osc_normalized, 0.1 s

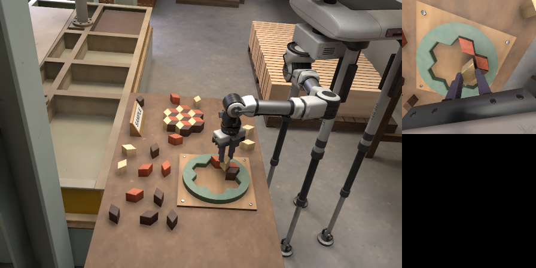R 681 345 101, -1 1 -100, -97 -24 0, 30. Base. Camera 1164 1357 1020, -28 -75 -59, -95 29 9

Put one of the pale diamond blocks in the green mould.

[-0.002, -0.003, -0.010, 0.000, 0.000, 0.000, 1.00, 0.000, 0.000, 0.000]
